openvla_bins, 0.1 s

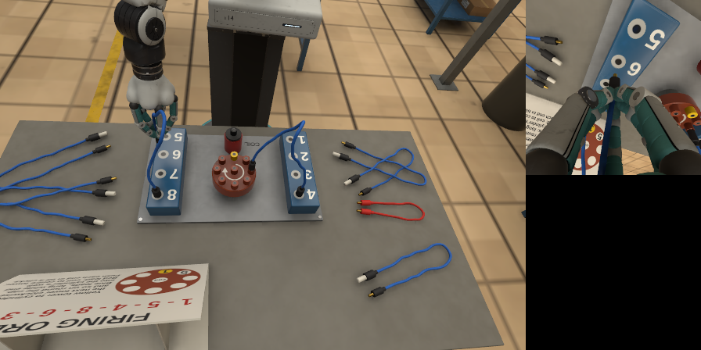R -262 -112 718, -14 68 72, 91 37 -18, 5, tips 0 -9 148, 9 -2 147, 5 9 147, -7 10 148, -11 -3 148. Base. Camera 1537, 12 -53 -84

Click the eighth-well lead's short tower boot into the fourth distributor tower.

132 129 125 128 128 127 0 128 128 128 128 128 128 128 128 128 128 128 128 128 128 128 128 128 128
